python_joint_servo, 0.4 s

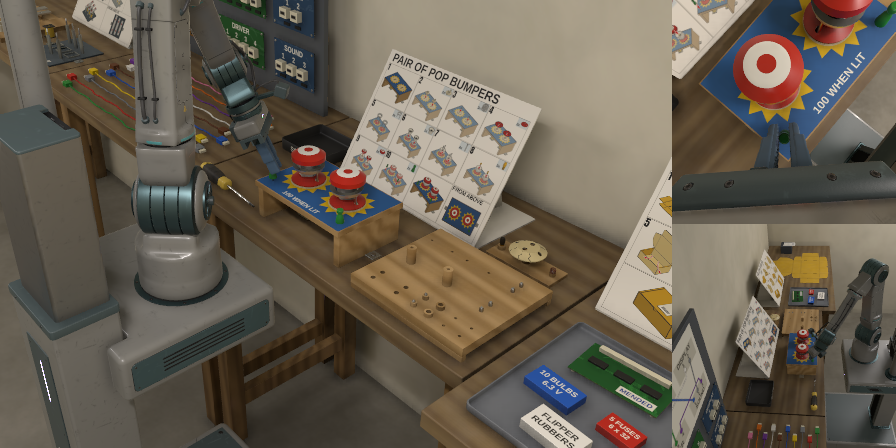R joints -46 2 -9 140 -37 41 112, 356 114 90, 27 -29 -92, -72 -70 1, 11. Torso joints 512. Base. Camera -474 -1009 821, 56 63 -53, 75 -66 1
arm.servo_j([-0.810, 0.039, -0.164, 2.450, -0.640, 0.713, 1.946])
arm.gripper.move(0.011)
torso.move(0.512)
base.move(0.000, 0.000, 0.000)

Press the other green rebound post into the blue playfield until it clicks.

arm.servo_j([-0.809, 0.068, -0.165, 2.459, -0.661, 0.680, 1.975])
arm.gripper.move(0.000)
